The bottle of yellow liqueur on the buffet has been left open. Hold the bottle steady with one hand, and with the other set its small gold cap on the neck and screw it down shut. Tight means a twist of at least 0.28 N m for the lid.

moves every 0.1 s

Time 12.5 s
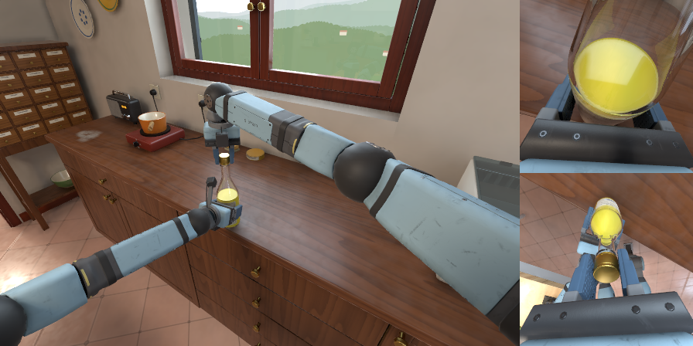C533 R477592409500600500599500512031e547557338 L477637410537541584592500460071e402597292

R500503500500523500500
R500502500500544500500
R500502500500553500500e498508498
R500502500500554500500
R500502500500554500500
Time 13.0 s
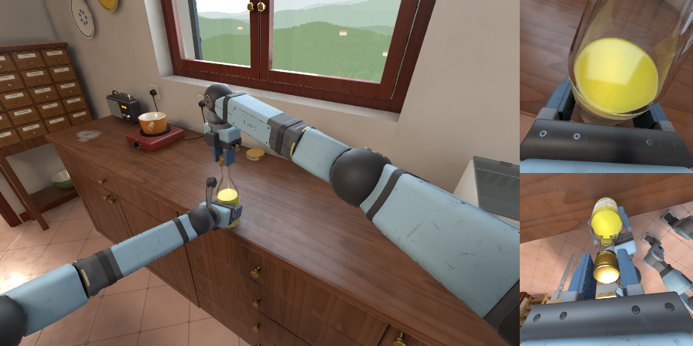C533 R477592409500600500574500433031e546559338 L477637410537541584592500460071e403597292

R500502500500554500500
R500502500500555500500
R500502500500555500500
R500502500500555500500e497508498
R500502500500555500500
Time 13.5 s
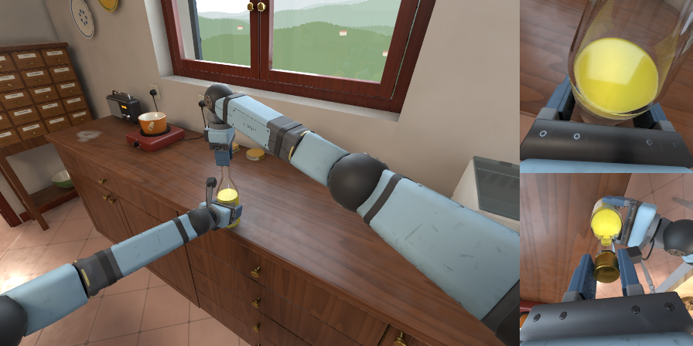C533 R477592409500600500479500402031e546561337 L477637410537541584592500460071e403597292

R500502500500554500500
R500502501500554500500
R500502501499555500500
R500502500499555500500
R500502500500554500500e497508497
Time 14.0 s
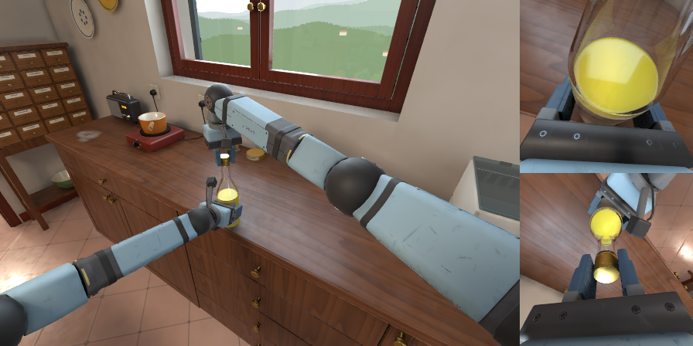C533 R477593409500600500405500468031e544563336 L477637410537541584592500460071e403597292

R500502500500554500500
R500502500499555500500
R500502501499555500500
R500502501500554500500
R500502500500554500500
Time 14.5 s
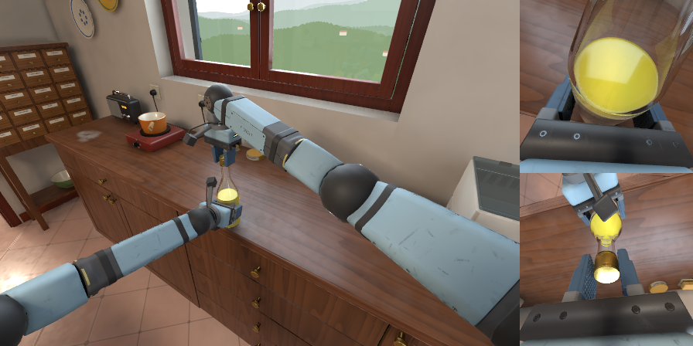C533 R477593409500600500424500565031e542565335 L477637410537541584592500460071e403597293

R501502500500555500500
R501502500500555500500
R500502500499554501500e503499501
R500502500499551501500 L499500500500499500500
R501502501500533500500
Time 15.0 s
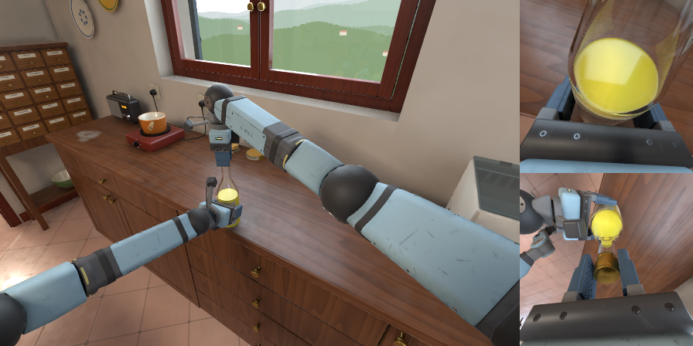C533 R477593409499600500509500600031e542566335 L477637410538541583591500458071e402596293

R501502501500513500500
R501502500
hold
R501502500500502500521
hold
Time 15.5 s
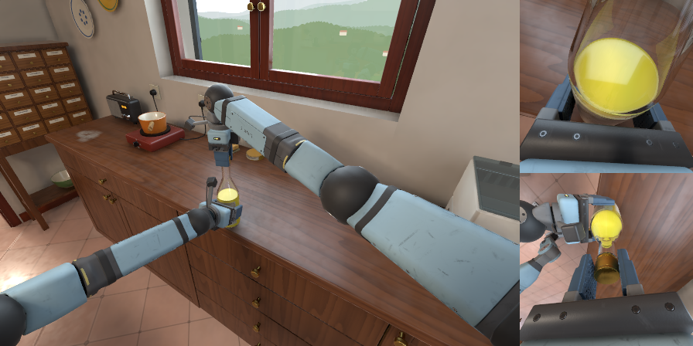C533 R477593409499600501514500599041e542566335 L477637410537540584591500459071e402596293

hold
L500500500
R500498500 L500500500500500500523
R500492500
R500484499500500500540
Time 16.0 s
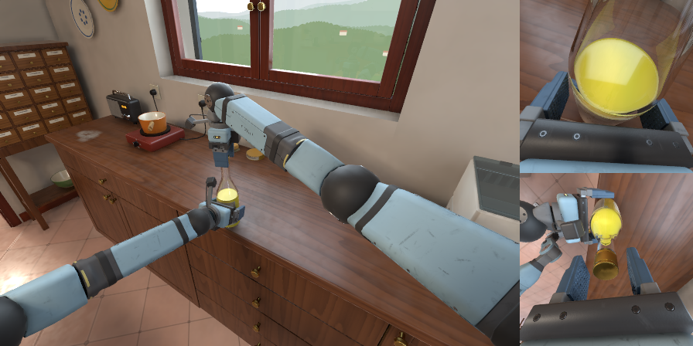C533 R477591409499600500515500599062e543566335 L477637410537540584592500460094e403597292

R502475496502500501540
R505469493505500503522 L500500499
R506474492509500506500 L499498495
R507483491512500509500 L496495490
R509489488514500510500 L492491483e481505488
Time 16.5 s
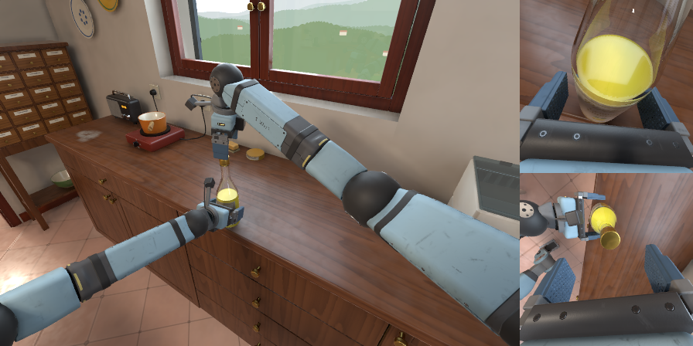C533 R480578404489598517516485598094e553570337 L476635407537540584592500460094e400598291

R510491485515500510500 L488487475499500500500
R512492480515500509500 L486483467497500501500
R515493477514500509500 L484480464495500503500
R516495476512500509500 L485481467493500503500
R515496478511500508500 L488483472493500503500
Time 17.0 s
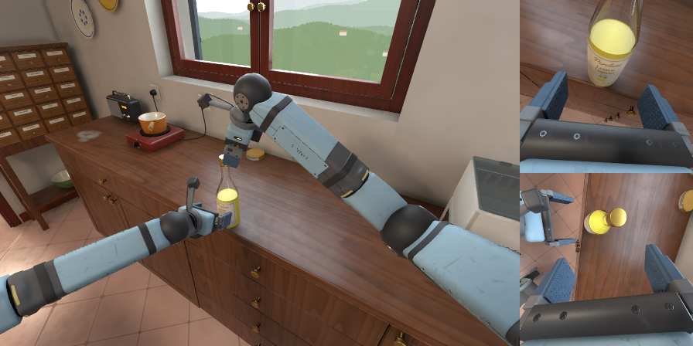C533 R488574393472586542521463590094e573586334 L468626389535549580592500461094e382594283

R511498483508500505500 L492488480494501503500
R507499489504500503500 L495493488
L497497495498500501500
hold
hold
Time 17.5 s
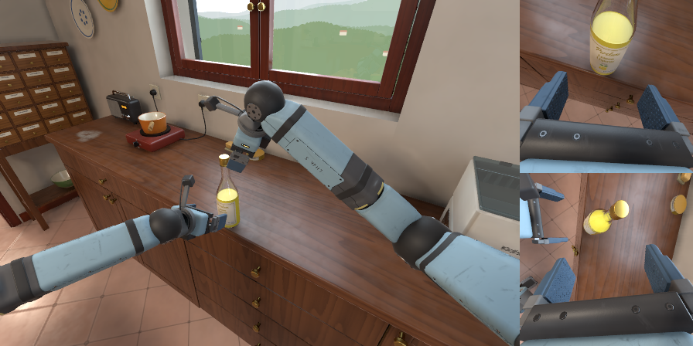C533 R491574388469583547523459588094e580591331 L466623384534553578592500460094e376588282

R500500500
hold
hold
hold
hold
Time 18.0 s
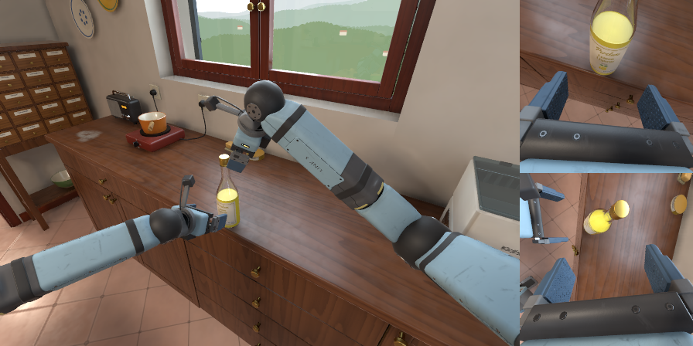C533 R491574388469583547523459588094e580591331 L466623384534553578592500460094e376588282

hold
hold
hold
hold
hold
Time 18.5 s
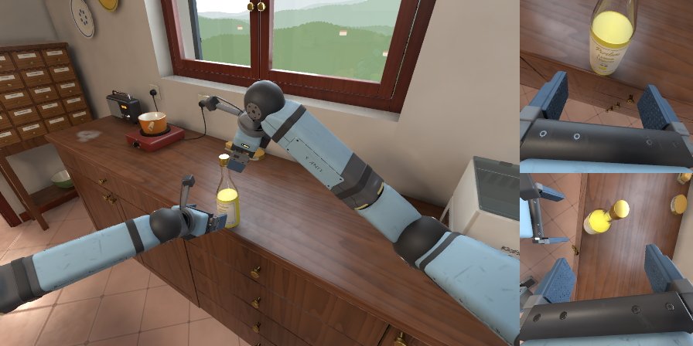C533 R491574388469583547523459588094e580591331 L466623384534553578592500460094e376588282

done
